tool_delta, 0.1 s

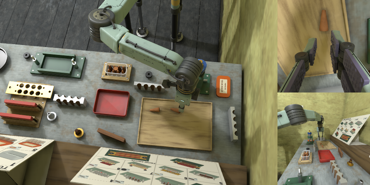R 87 1051 395, -2 100 -8, 36 8 93, 23. Camera 1130, -7 92 40, 100 8 0

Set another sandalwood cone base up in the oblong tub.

R500500509500500500503
